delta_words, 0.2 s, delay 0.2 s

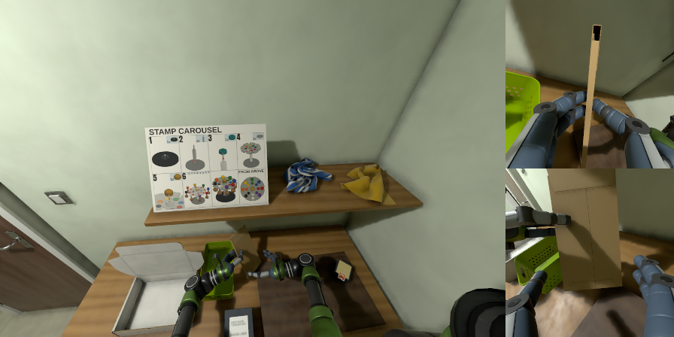R 30 880 410, -77 44 47, 59 20 78, 126, tips 0 -72 146, 12 71 147, -12 71 147. L -67 835 440, 53 23 82, 75 -57 -33, 1, tips 0 10 145, 12 -9 147, -12 -9 146. Base. Camera 1000, 0 58 81, 100 0 0

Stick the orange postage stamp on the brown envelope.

R right 0 close 1t500500500i500499500m500500500 L right 0 close 1t500482491i500514493m500514494 B496504478
